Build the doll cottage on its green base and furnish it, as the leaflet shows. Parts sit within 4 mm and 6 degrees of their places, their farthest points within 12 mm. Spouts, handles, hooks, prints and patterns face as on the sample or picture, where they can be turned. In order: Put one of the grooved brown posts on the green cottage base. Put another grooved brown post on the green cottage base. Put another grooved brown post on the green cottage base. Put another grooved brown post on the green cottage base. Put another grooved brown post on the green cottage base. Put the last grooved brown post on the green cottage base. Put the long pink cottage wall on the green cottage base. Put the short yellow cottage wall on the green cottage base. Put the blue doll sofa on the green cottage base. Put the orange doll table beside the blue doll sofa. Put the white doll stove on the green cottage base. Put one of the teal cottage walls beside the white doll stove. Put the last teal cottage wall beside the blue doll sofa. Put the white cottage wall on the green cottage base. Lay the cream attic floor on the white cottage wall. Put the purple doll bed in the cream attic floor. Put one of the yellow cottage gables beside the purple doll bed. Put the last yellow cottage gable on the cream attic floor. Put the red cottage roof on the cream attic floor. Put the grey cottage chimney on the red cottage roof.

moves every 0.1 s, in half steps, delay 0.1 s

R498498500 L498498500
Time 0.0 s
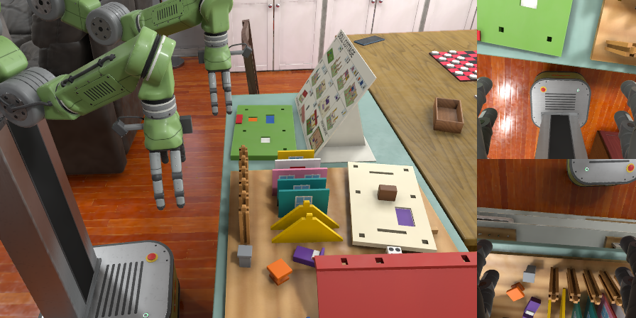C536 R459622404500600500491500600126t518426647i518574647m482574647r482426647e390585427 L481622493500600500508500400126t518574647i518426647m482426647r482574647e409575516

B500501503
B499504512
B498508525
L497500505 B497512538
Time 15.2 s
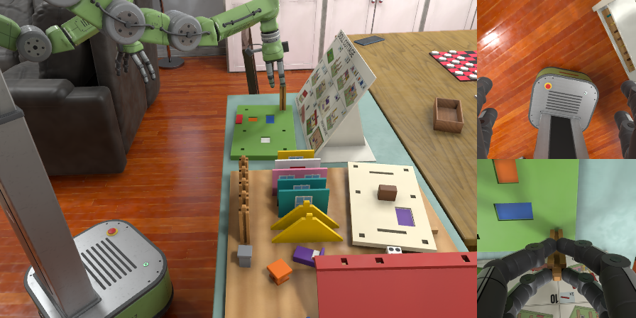C536 R527643561515599499508500600000t518493646i518507646m482512647r482488647e455582517 L398642590500600500581500441126t518574647i518426647m482426647r482574647e334597551

Ri500509501m500505500r500495500
hold
Rt500498500m500502500r500498500
hold
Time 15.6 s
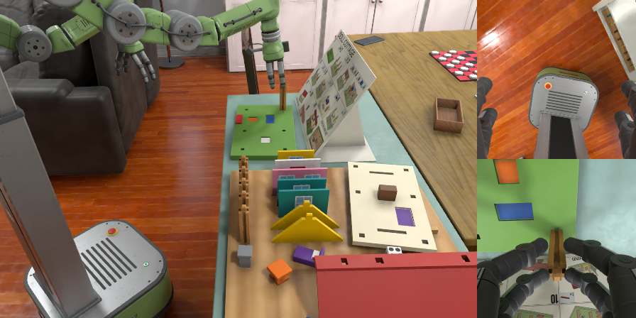C536 R527643561514599499508500600016t518484647i518516646m482517647r482483647e455582517 L398642590500600500581500441126t518574647i518426647m482426647r482574647e334597551

R498494498t500495500i500505500m500505500r500496500
R498486498t500495500r500495500
R497476496
R497466494500502500500
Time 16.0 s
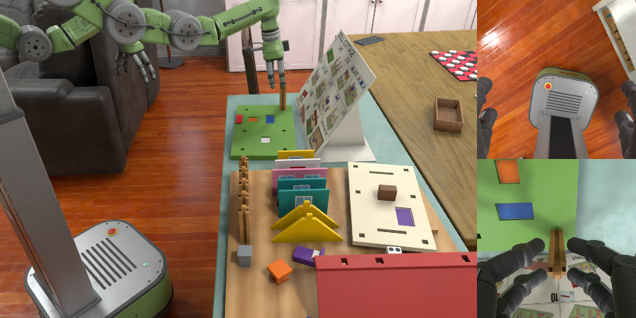C536 R527641561514599499508500600025t518479647i518520646m482521647r482480647e455582517 L398642590500600500581500441126t518574647i518426647m482426647r482574647e334597551

R493468485500506500500
R488482468500514500500
R480494445500524500500
R473498419500536500500
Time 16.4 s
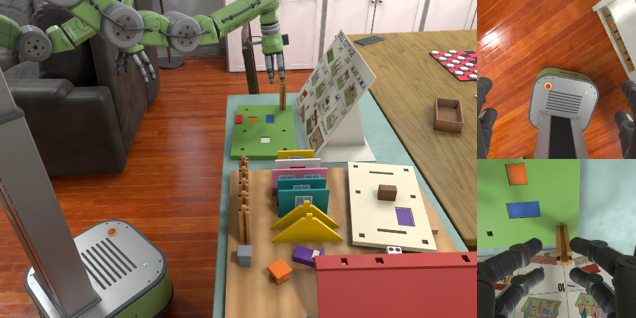C536 R525636556514599498516500599027t518478647i518521646m482522647r482478647e452586513 L398642590500600500581500441126t518574647i518426647m482426647r482574647e334597551

R467498398500544502500
R465498384500550502500
R462500379498554500500
R462500377498556500500
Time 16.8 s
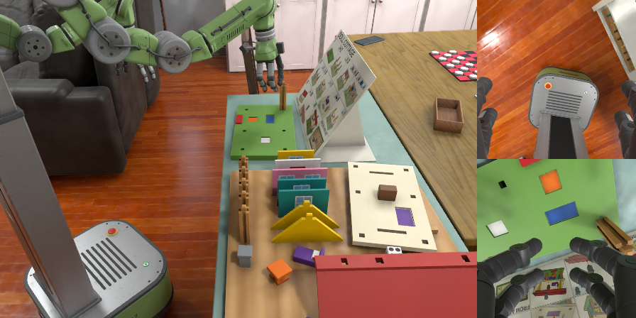C536 R519636534513599494548499588027t518478647i518522646m482522647r482478647e444597501 L398642590500600500581500441126t518574647i518426647m482426647r482574647e334597551

R462500377498556502500
R464500377498556502500
R464500377498556502500
R461500375498554502500
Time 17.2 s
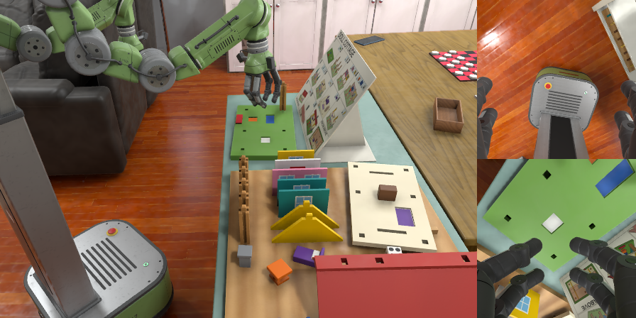C536 R511636507509599490579499561027t518478647i518522646m482522647r482478647e436602489 L398642590500600500581500441126t518574647i518426647m482426647r482574647e334597551

R461500375498554502500
R461500375498556502500
R464500378498554500500
R464500380498552500500
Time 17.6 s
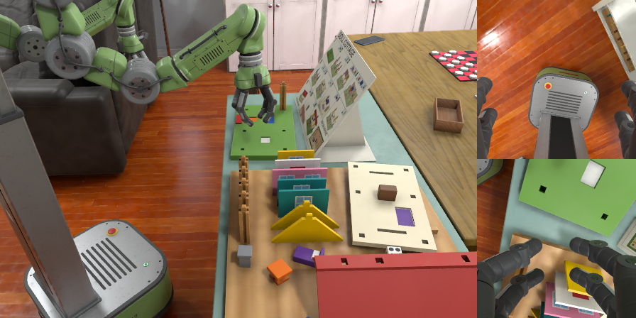C536 R502636480504599488597499524027t518478647i518522646m482522647r482478647e428603479 L398642590500600500581500441126t518574647i518426647m482426647r482574647e334597551

R469500394498548502500
R472502414498538502500
R479510439498526500500
R487522464498516500500
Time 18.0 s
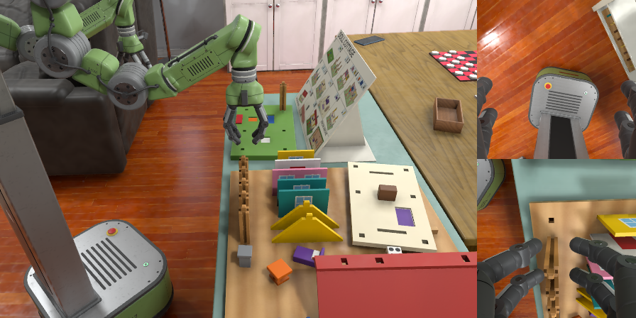C536 R496637459499599487600500492027t518478647i518522646m482522647r482478647e425604474 L398642590500600500581500441126t518574647i518426647m482426647r482574647e334597551

R495524483498508500500
R497518494
R498512498
R498504500
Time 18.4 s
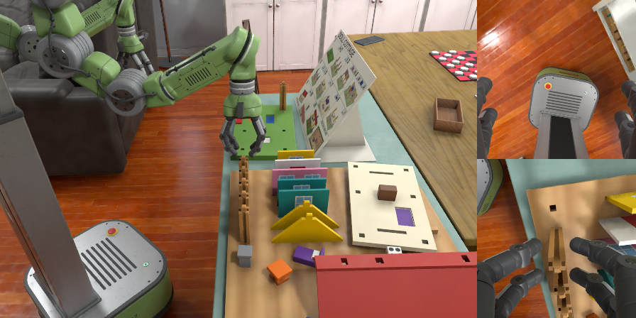C536 R495641456498599486599500487027t518478647i518522646m482522647r482478647e425607473 L399642590500600500581500441126t518574647i518426647m482426647r482574647e334597551

hold
hold
hold
R498504500t500505500i500495500m500495500r500505500
R498508500
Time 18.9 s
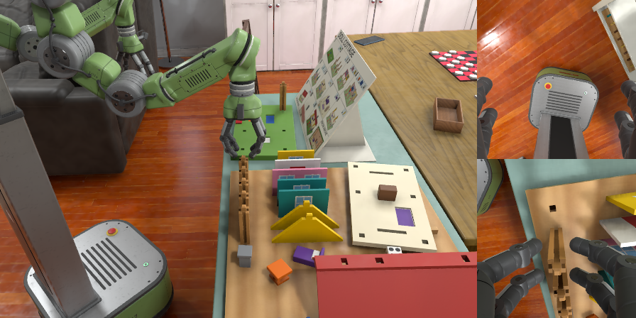C536 R495642456498599486599500487027t518478647i518521646m482522647r482478647e425607473 L398642590500600500581500441126t518574647i518426647m482426647r482574647e334597551

R498506500500498500500t500505500m500495500r500505500
R498504500t500505500i500495500m500494500r500505500e498494500
Rt500505500i500495500m500494500r500505500
Rt500505500i500495500m500494500r500505500
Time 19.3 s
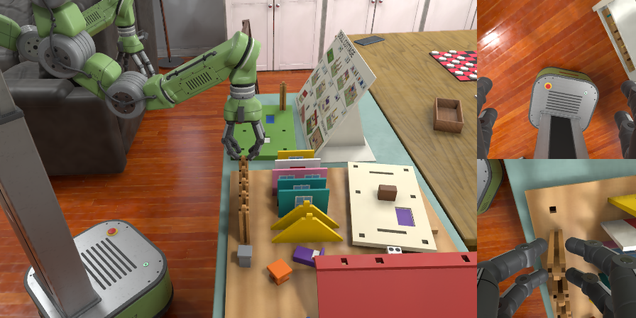C536 R495644456498599486599500488014t518485647i518516646m482515647r482484647e424607473 L399642590500600500581500441126t518574647i518426647m482426647r482574647e334596551

Rt500505500i500495500m500494500r500505500
Rt500505500i500495500m500494500r500505500
Rt500505500i500495500m500499499r500501499
Rt500505500i500495500m500499499r500501499
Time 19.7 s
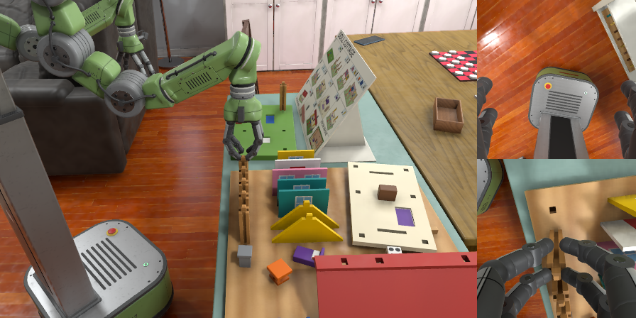C536 R495643456498599486599500488002t518492647i518510647m482511648r482487648e424607473 L398642590500600500581500441126t518574647i518426647m482426647r482574647e334596551

Ri500495500
Rt500503499i500496498m500492498r500508498
Rt500502497i500496497m500491497
R496490501t500502497
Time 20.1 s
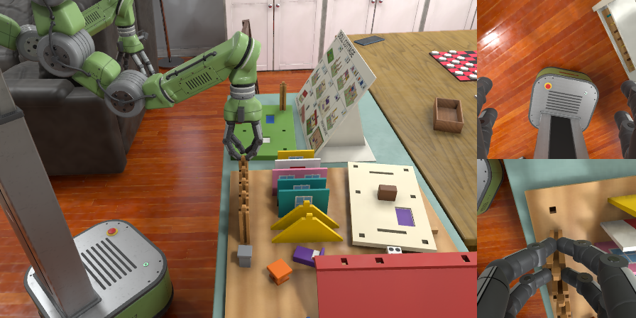C536 R495643456498599486599500488000t518494647i518507646m482511648r482487647e424607473 L398642590500600500581500441126t518574647i518426647m482426647r482574647e334596551

R496480501t500502498r500508497
R498466502m500492497
R499456504500498500500
R498464521500490500500
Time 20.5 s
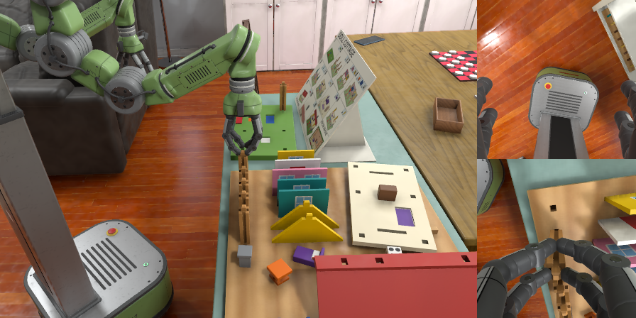C536 R495637457499599486599500489000t518494646i518507646m482511648r482487648e425603473 L398642590500600500581500441126t518574647i518426647m482426647r482574647e334596551

R496480543500482500500
R495492574500468500500
R498496600500456500500
R497498618500450500500
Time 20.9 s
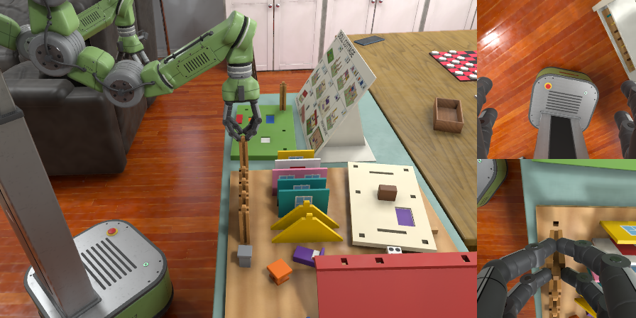C536 R495635472502599486599500512000t518494646i518507646m482511648r482487648e423602478 L398642590500600500581500441126t518574647i518426647m482426647r482574647e334596551

R496498627500446500500
R495500631500444500500
R495500631502444500500
R495498631502442502500
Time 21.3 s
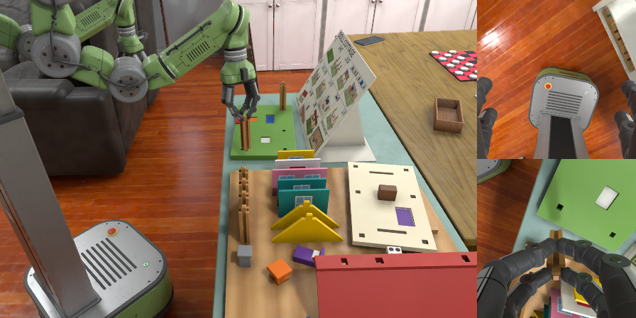C536 R495635500507599487586500551000t518494646i518507646m482511648r482487648e423602485 L398642590500600500581500441126t518574647i518426647m482426647r482574647e334596551

R495498633502442502500
R497498633502442500500
R497498633502442500500
R497496633502442500500
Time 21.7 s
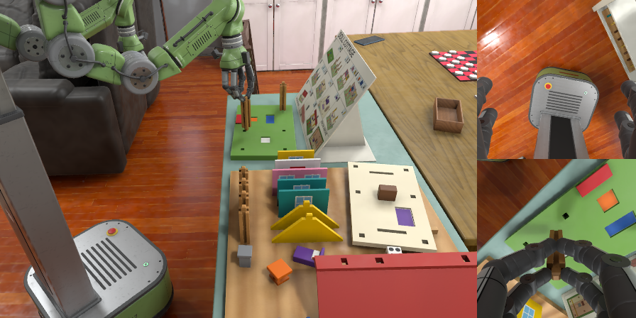C536 R495635529511599491556501583000t518494646i518507646m482511648r482487648e427601496 L398642590500600500581500441126t518574647i518426647m482426647r482574647e334596551

R497496631504444499500
R497498620504448499500
R499498606502454500500
R498504582502464500500
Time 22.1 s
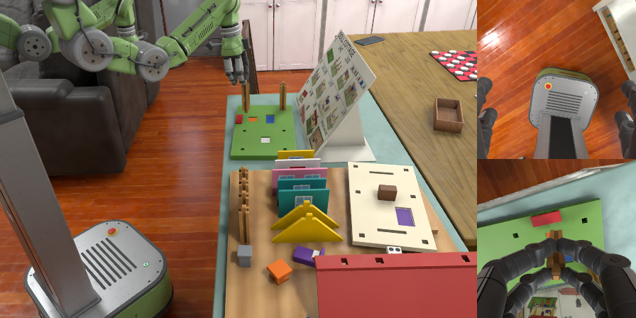C536 R494635556513599496520501598000t518494646i518507646m482511648r482487648e432598509 L398642590500600500581500441126t518574647i518426647m482426647r482574647e334596551

R498510555504476499500
R499514527504486499500
R501512508
R500508500
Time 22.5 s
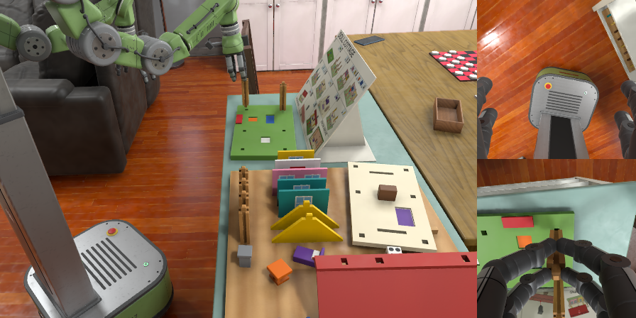C536 R494638564514599499508500600000t518494646i518507646m482511648r482487648e433597512 L398642590500600500581500441126t518574647i518426647m482426647r482574647e334596551

hold
hold
R500498498
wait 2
R500498498
R499498496
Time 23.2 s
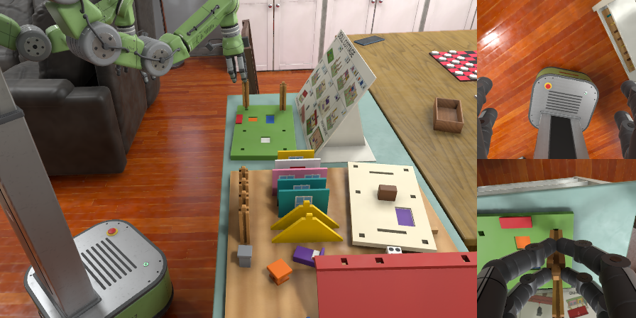C536 R494638564514599499508500600000t518494646i518507646m482511648r482487648e433598512 L398642590500600500581500441126t518574647i518426647m482426647r482574647e334596551

hold
R500498498
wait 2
R498500498
R500504500498500502500
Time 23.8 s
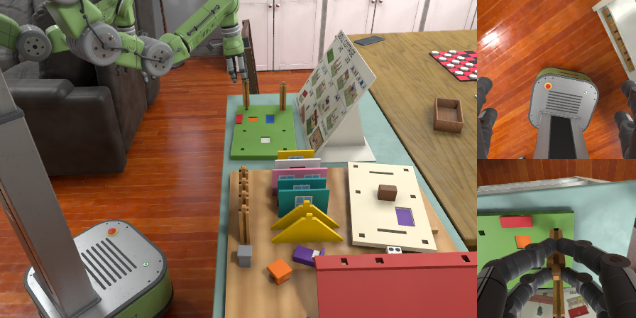C536 R495638564514599499508500600000t518494646i518507646m482511648r482487648e433598512 L398642590500600500581500441126t518574647i518426647m482426647r482574647e334596551

R500506500
R500506498
R498506498
R498508498
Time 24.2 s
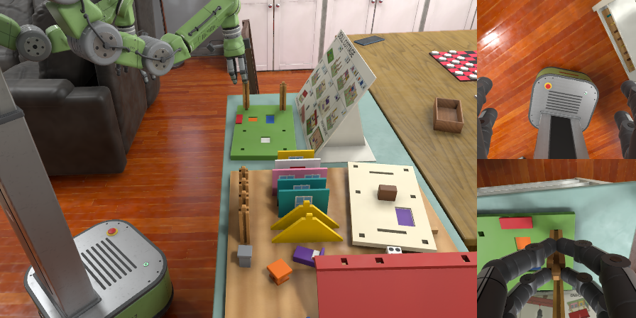C536 R495640564513599498508501600000t518494646i518507646m482511648r482487648e434598512 L398642590500600500581500441126t518574647i518426647m482426647r482574647e334596551

R498512498
R498518498
R496522499
R495522497
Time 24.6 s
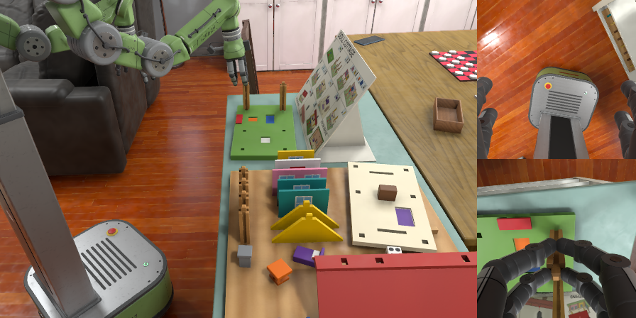C536 R495642564513599499508500600000t518494646i518507646m482511647r482487647e433599512 L398642590500600500581500441126t518574647i518426647m482426647r482574647e334596551

R497520496
R497518496
hold
hold
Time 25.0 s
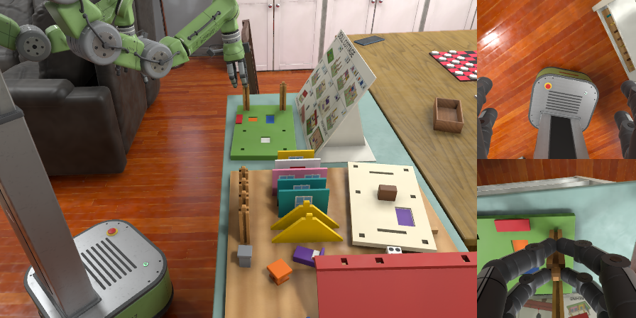C536 R495643564514599499508500600000t518494646i518507646m482511647r482487647e433599512 L398642590500600500581500441126t518574647i518426647m482426647r482574647e334596551

hold
R497506496t500501500i500498499m500493498r500507498
R499498496t500497500i500503500m500498498r500503498
Rt500491501i500508501m500504499r500498499
R500498498t500490501i500509501m500506500r500496500
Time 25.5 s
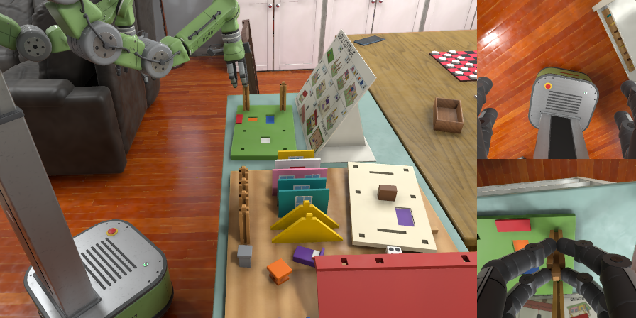C536 R495643564513599498508501600003t518490646i518509646m482512646r482487646e433599512 L398642590500600500581500441126t518574647i518426647m482426647r482574647e334596551

R498496498m500506500r500496500
Ri500504500
Ri500502500m500501500
hold
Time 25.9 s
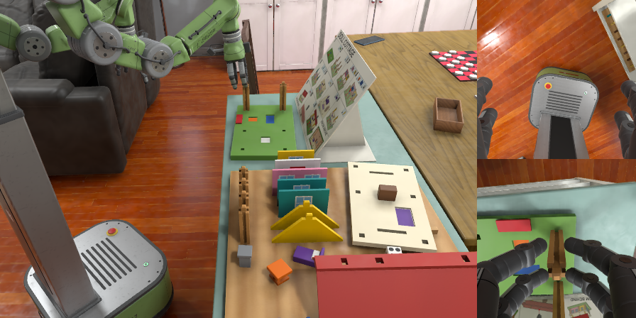C536 R495643564513599498508501600017t518483647i518517646m482517646r482483646e433599512 L398642590500600500581500441126t518574647i518426647m482426647r482574647e334596551

R498494498t500495500i500505500m500504500r500495500
R498486498i500505500
R499476496m500504500
R501466494
R500470480
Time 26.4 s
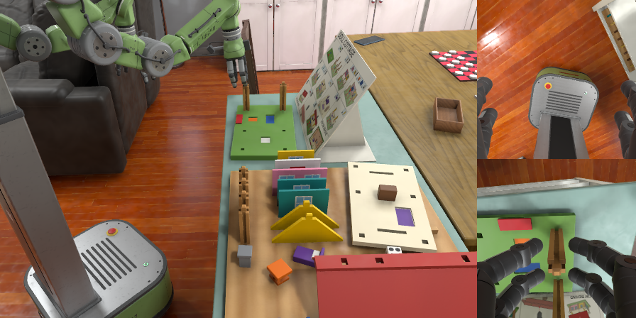C536 R495639563513599498508501600027t518478647i518521646m482521647r482478646e434597512 L398642590500600500581500441126t518574647i518426647m482426647r482574647e334596551

R505482459
R510494433500498500500
R514498406
R514498386
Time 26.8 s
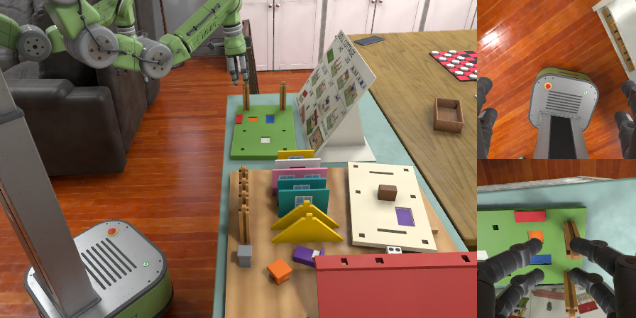C536 R497636553513599499507500600027t518478647i518522647m482522647r482478646e432599505 L398642590500600500581500441126t518574647i518426647m482426647r482574647e334596551

R514498376
R511500372500498498500
R507500371
R503500371498498500500
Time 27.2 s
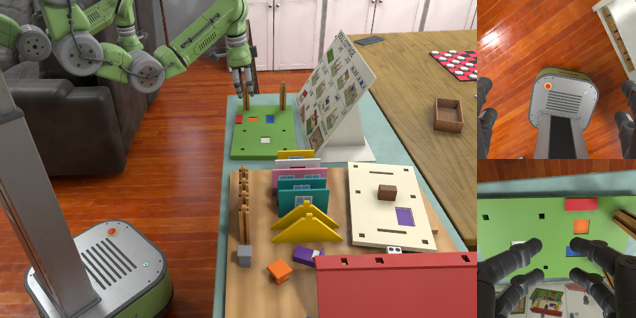C536 R500636526514599500506499600027t518478647i518522647m482522647r482478646e427603491 L398642590500600500581500441126t518574647i518426647m482426647r482574647e334596551

R499500372
R495500371498498500500
R493500371
R491500372
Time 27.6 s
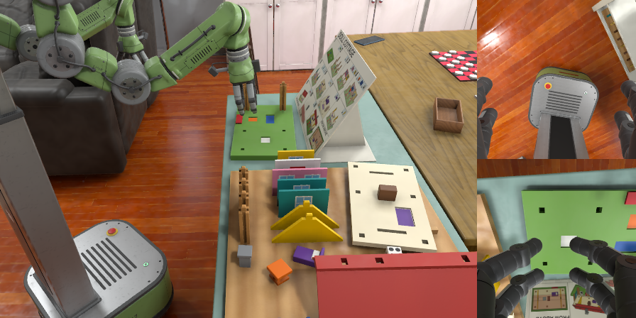C536 R499636498514599500505499600027t518478647i518522647m482522647r482478646e421604481 L398642590500600500581500441126t518574647i518426647m482426647r482574647e334596551

R487498372498498500500
R483500371
R479500370
R475498374498498498500
